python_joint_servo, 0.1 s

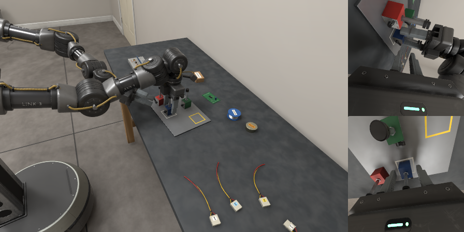R joints 67 4 1 43 1 -114 173, 716 -306 43, -7 0 -100, 4 -100 0, 54. L joints 73 -10 -94 69 -1 -38 -8, 642 -272 74, 70 -66 -28, 20 -19 96, 20. Torso joints 655. Camera 389 -892 605, 38 63 -68, 87 -48 4
right.servo_j([1.173, 0.066, 0.018, 0.752, 0.014, -1.998, 3.024])
right.gripper.move(0.054)
left.servo_j([1.268, -0.176, -1.642, 1.212, -0.021, -0.664, -0.132])
left.gripper.move(0.020)
torso.move(0.655)

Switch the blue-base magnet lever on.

right.servo_j([1.242, 0.069, -0.192, 0.647, 0.511, -2.014, 2.608])
left.servo_j([1.280, -0.144, -1.639, 1.290, -0.034, -0.708, -0.117])
